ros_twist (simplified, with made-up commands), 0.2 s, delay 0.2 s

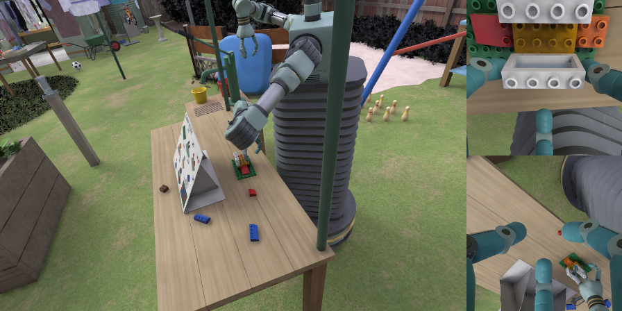R 365 -189 420, 0 0 -100, -69 72 0, 39, tips 0 -28 146, 24 14 146, -24 14 146. L 297 239 69, 0 0 -100, 85 -52 0, 65, tips 0 43 146, 38 -22 147, -30 -18 145. Base. Camera -15 1163 802, 32 -73 -60, -95 -28 -16

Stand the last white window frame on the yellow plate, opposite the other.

right_twist: {linear: {x: 0.000, y: 0.000, z: 0.000}, angular: {x: 0.00, y: 0.00, z: 0.00}}
right_gripper: {position: 0.039}
right_thumb: {thumb_x: 0.000, thumb_y: 0.000, thumb_z: 0.000}
right_index: {index_x: 0.000, index_y: 0.000, index_z: 0.000}
right_middle: {middle_x: 0.000, middle_y: 0.000, middle_z: 0.000}
left_twist: {linear: {x: -0.001, y: 0.003, z: -0.009}, angular: {x: 0.00, y: 0.00, z: 0.00}}
left_gripper: {position: 0.050}
left_thumb: {thumb_x: 0.000, thumb_y: 0.000, thumb_z: 0.000}
left_index: {index_x: 0.000, index_y: 0.000, index_z: 0.000}
left_middle: {middle_x: 0.000, middle_y: 0.000, middle_z: 0.000}
cmd_vel: {linear: {x: 0.000, y: 0.000}, angular: {z: 0.00}}
